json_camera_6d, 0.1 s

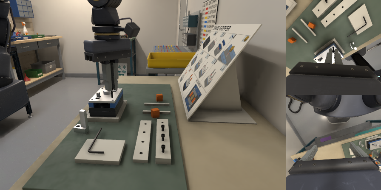R -373 -122 180, 1 93 36, 31 -34 89, 110. L -85 -27 497, 1 93 36, -73 25 -63, 7. Base. Camera 266, -1 -93 -36
{"right": {"position": [-0.373, -0.122, 0.180], "rotation": [-0.951, -0.102, 0.293, 0.310, -0.342, 0.887], "gripper": 0.110}, "left": {"position": [-0.085, -0.027, 0.497], "rotation": [0.681, 0.259, -0.685, -0.732, 0.251, -0.633], "gripper": 0.007}, "base": [0.000, 0.000, 0.000]}

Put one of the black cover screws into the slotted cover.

{"right": {"position": [-0.373, -0.122, 0.180], "rotation": [-0.951, -0.101, 0.293, 0.310, -0.341, 0.887], "gripper": 0.110}, "left": {"position": [-0.085, -0.023, 0.499], "rotation": [0.681, 0.259, -0.685, -0.733, 0.251, -0.633], "gripper": 0.000}, "base": [0.000, 0.000, 0.000]}
